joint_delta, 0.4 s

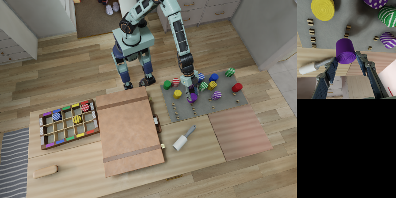R joints -38 34 -27 104 39 18 -28, 634 184 164, 50 12 -86, -23 97 0, 54. Torso joints 421. Base. Camera 874 -262 1116, -34 16 -93, 44 90 -1

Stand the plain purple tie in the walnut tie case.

R501498501502500499499494 B490453499
